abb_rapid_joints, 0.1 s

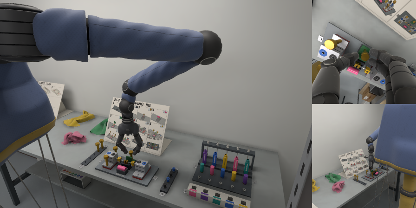R joints 83 46 -123 124 -60 -24 -135, 503 -247 887, -1 0 -100, 46 -89 0, 28, tips 0 -26 176, 15 24 178, -15 24 178. Torso joints 916. Base. Camera -276 -783 1543, 83 40 -38, 42 -91 -3
MoveAbsJ [83.3,46.3,-123.1,123.7,-59.7,-23.9,-135.0], vmax, fine, tool0;
g_MoveTo 27.5;
Set_thumb [0.0,-25.9,176.4];
Set_index [15.2,24.1,177.8];
Set_middle [-15.2,24.0,177.5];
Set_torso [915.7];
Set_base [0.0,0.0,0.0];

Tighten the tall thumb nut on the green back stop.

MoveAbsJ [83.3,46.4,-122.9,123.8,-59.8,-23.9,-133.9], vmax, fine, tool0;
g_MoveTo 18.8;
Set_thumb [0.0,-20.9,176.4];
Set_index [15.2,20.1,177.8];
Set_middle [-15.2,20.0,177.5];
